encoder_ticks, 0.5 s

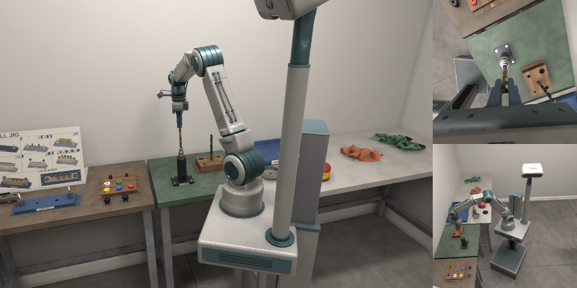R joints 36 26 -16 91 8 64 -64, 415 -392 314, 0 0 -100, 18 -98 0, 11. Torso joints 581. Base. Camera -27 914 801, 18 -90 -39, -98 -20 1
2462,2346,1868,3080,2136,2778,1318,11,581,0,0,2048

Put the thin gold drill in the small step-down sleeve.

2467,2371,1875,3115,2145,2718,1311,0,581,0,0,2048
